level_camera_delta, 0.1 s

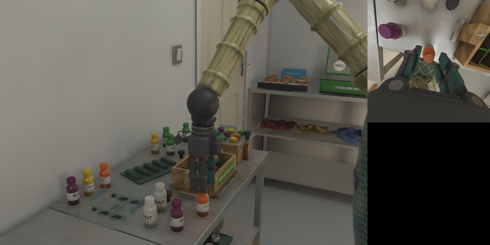R 49 472 932, 0 100 0, 47 0 88, 42. Base. Camera 1399, 0 30 95, 100 1 0

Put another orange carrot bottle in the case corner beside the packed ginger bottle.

R500513500500500500500
